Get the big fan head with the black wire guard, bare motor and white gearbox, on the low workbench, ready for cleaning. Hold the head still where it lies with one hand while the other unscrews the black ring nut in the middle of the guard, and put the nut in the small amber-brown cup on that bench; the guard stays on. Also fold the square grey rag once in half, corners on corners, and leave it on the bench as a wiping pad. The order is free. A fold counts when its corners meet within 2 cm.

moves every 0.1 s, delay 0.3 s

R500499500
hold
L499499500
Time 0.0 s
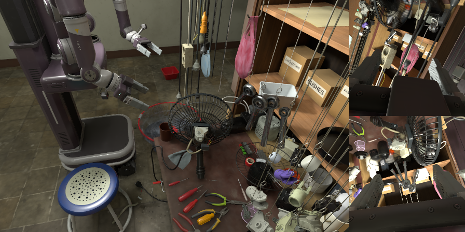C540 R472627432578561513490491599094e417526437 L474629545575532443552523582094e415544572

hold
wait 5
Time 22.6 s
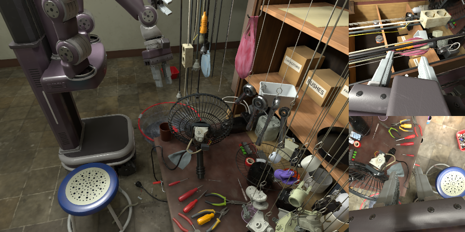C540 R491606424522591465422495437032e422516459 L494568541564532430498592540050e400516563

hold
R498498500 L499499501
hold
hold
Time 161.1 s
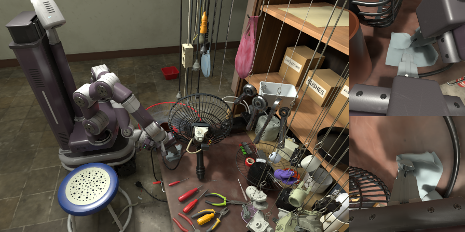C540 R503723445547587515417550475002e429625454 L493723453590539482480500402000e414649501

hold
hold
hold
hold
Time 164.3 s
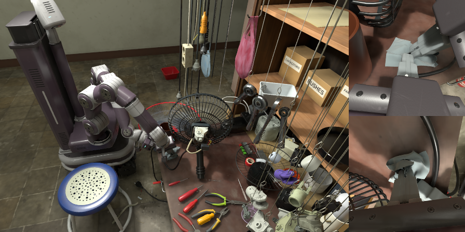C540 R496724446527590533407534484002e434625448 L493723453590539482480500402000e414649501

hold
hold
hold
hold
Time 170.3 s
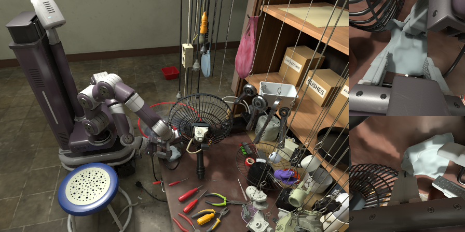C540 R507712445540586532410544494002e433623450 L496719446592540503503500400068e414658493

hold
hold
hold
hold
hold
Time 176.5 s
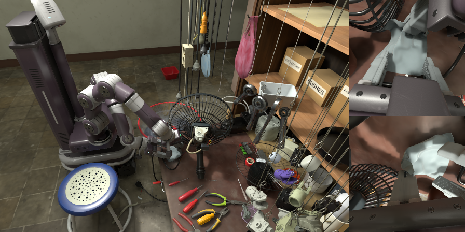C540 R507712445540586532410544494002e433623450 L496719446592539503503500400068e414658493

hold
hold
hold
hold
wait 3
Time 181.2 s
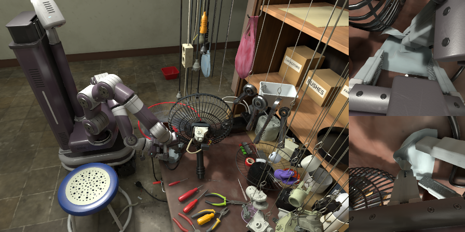C540 R503716446537587533409541495002e432623449 L500723447592539503503499400086e417661493

hold
hold
R495499500500500505500 L499501500501500499500
R490500500500500509500 L499501500501500497500
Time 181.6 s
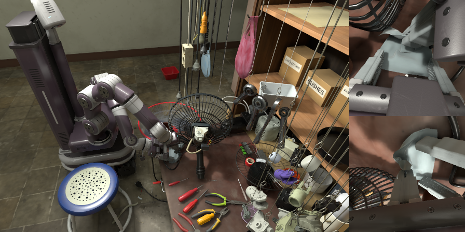C540 R503716446537587533409541495002e432623449 L500723447592539503503499400086e417661493

R488500499500500511500 L499501500500500497500
R488501499501500511500 L499501501500500497500
R489504499500499510500
R490507500500500509500
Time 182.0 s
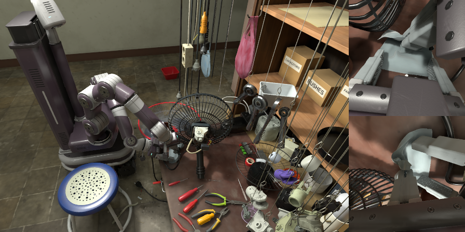C540 R501716446530590533406533496002e434623449 L500723446593536503503499400086e416662493

R494505500500500506500
hold
hold
hold
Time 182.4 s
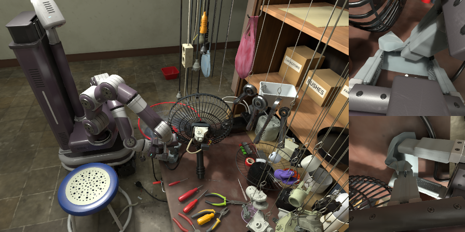C540 R497718445517593534402520496002e436624448 L500723446594534503503499400086e416663492

hold
R502492501499500500500
R504485501
R505481501498500499500
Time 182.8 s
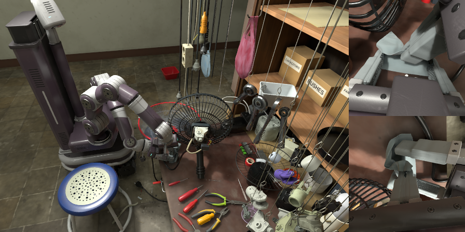C540 R496718445516593534402519495002e436624448 L500723446594534503503499400086e416663492

R504482501498500499500
R504485501498500499500
R504487500498501499500
R503489500
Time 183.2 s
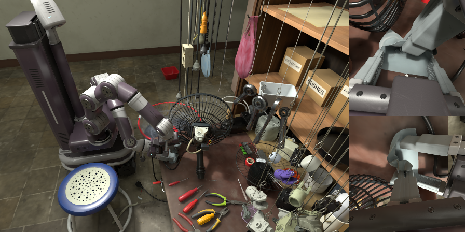C540 R498712445517593531402519495002e434622450 L500723446594534503503499400086e416663492

R502490501499500499500
R501494501
hold
hold
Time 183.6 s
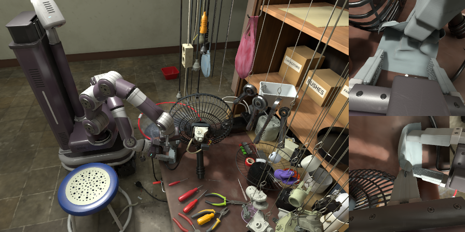C540 R499708445518594529402520496002e433620451 L500723446594534503503499400086e416663492

R500499500
hold
hold
hold
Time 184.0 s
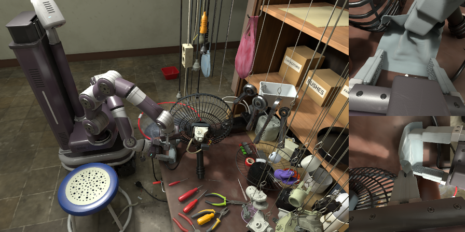C540 R500707445518594529402521495002e433620451 L500723446594534503503499400086e416663492

hold
hold
hold
hold
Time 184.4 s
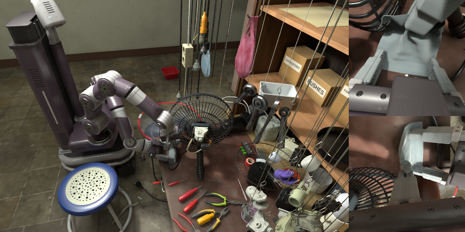C540 R500707445518594529402521495002e433620451 L500723446594534503503499400086e416663492

hold
hold
hold
hold
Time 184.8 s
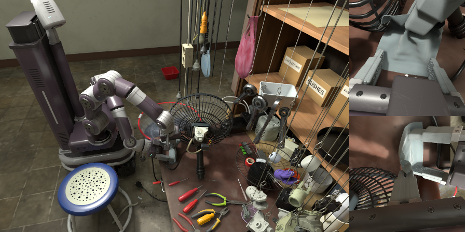C540 R500707445518594529402521495002e433620451 L500723446594534503503499400086e416663492

hold
hold
hold
R500501500
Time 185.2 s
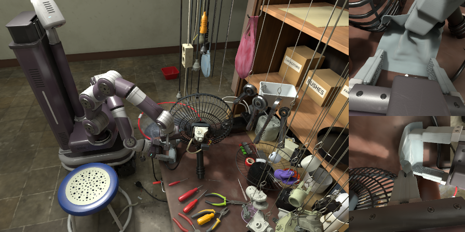C540 R500707445518594529402521495002e433620451 L500723446594534503503499400086e416663492

R500503500500500500509
hold
hold
hold
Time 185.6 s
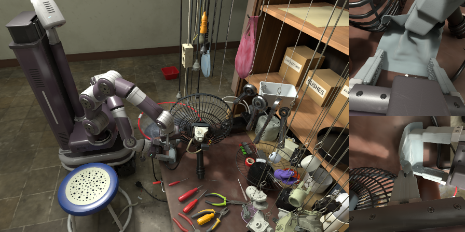C540 R500707445518594529402521495002e433621451 L500723446594534503503499400086e416663492

hold
hold
R500500500
R500501498
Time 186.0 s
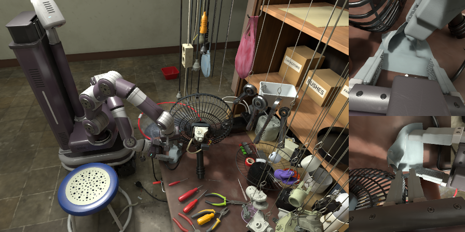C540 R500708445518594529402521495011e433621451 L500723446594534503503499400086e416663492

R500502495
R500502493
R500501492
R500500492
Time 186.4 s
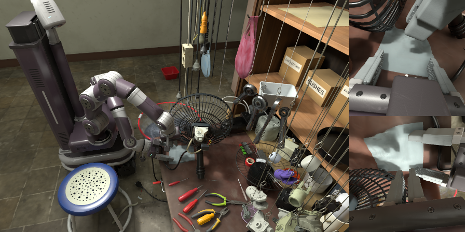C540 R500708445518594529402521495011e434621450 L500723446594534503503499400086e416663492

R500499492
R500499492
R500499492
R500500492
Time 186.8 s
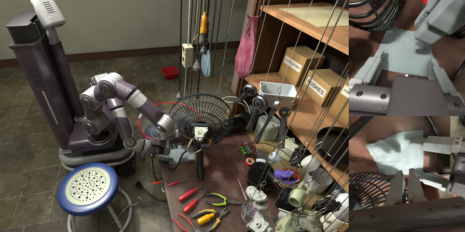C540 R500709441518594529402520495011e435622449 L500723446594534503503499400086e416663492

R500500492
hold
hold
hold
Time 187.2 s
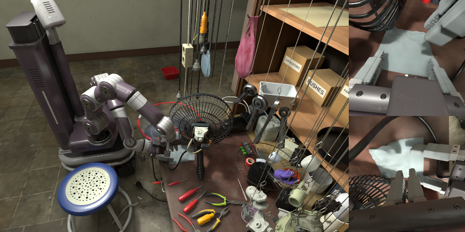C540 R500709438518594529402520495011e435623447 L500723446594534503503499400086e416663492

hold
hold
L497501500501502505500
L495501500501503510500
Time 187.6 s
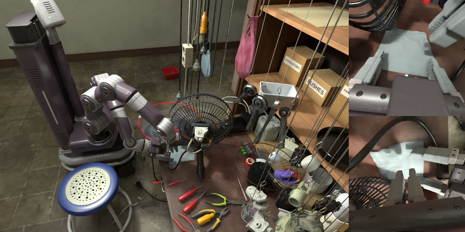C540 R500709437518594529402520495011e435623447 L500723446594534503503499400086e416663492

L493501500500503512500
L492501499500504512500
L491501499501505511500
L491500499501506511500
